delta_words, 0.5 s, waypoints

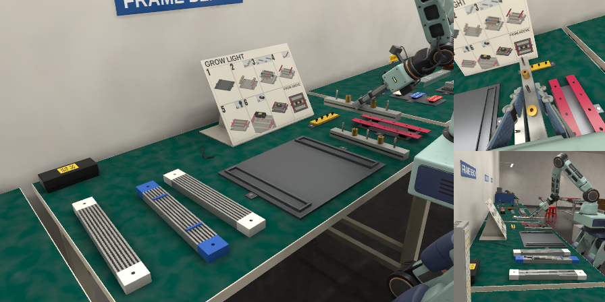R 424 381 1132, -49 67 56, 75 0 66, 29. Base. Camera 1302, -2 43 90, 100 5 0

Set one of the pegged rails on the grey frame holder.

R right 0 tipaway 0 close 11 B438533482
